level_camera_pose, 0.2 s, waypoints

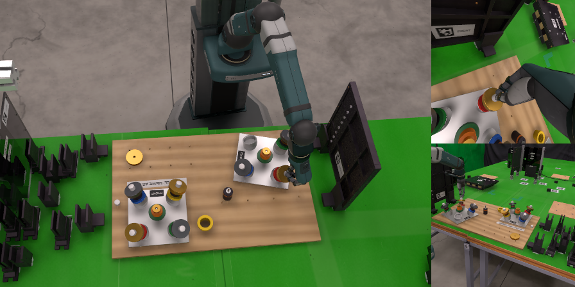R 315 1329 623, -25 91 33, 44 41 -80, 0, tips 15 42 124, 21 52 125, 4 49 124. Base. Camera 1448, 5 88 48, 100 -6 0
R579832406475591533544541420000t500500500i500500500m500500500 B500500500

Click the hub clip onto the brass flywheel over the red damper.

R578836407475591534543542420000t501506498i500495498m500497499
